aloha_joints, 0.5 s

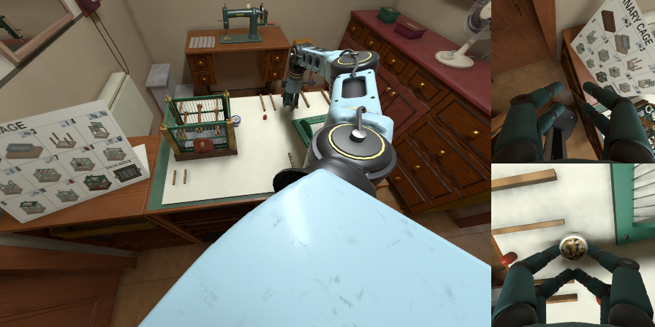R joints 82 80 -104 45 -76 74 14, 367 -700 49, 0 0 -100, -63 77 0, 33, tips 19 -24 130, 19 25 131, -19 6 125, -19 -6 125. L joints 85 49 -48 100 76 -113 160, 522 258 351, 37 0 -93, 44 -88 18, 27, tips 19 21 131, 19 -22 131, -19 -21 131, -19 21 131. Torso joints 736. Base. Head -50 57. Camera 98 -55 562, 34 -41 -84, -77 -64 0
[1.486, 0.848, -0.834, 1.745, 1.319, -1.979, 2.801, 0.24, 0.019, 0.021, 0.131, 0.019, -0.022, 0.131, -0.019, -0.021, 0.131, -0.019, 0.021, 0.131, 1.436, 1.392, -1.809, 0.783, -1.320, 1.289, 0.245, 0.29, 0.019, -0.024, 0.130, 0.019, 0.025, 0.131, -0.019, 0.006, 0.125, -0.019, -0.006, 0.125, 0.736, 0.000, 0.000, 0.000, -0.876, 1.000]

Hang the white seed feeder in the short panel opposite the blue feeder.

[1.486, 0.848, -0.834, 1.745, 1.319, -1.979, 2.800, 0.24, 0.019, 0.021, 0.131, 0.019, -0.022, 0.131, -0.019, -0.021, 0.131, -0.019, 0.021, 0.131, 1.510, 1.426, -1.774, 0.826, -1.397, 1.365, 0.270, 0.16, 0.019, -0.007, 0.125, 0.019, 0.000, 0.122, -0.019, 0.001, 0.123, -0.019, -0.002, 0.124, 0.736, 0.000, 0.000, 0.001, -0.875, 1.000]
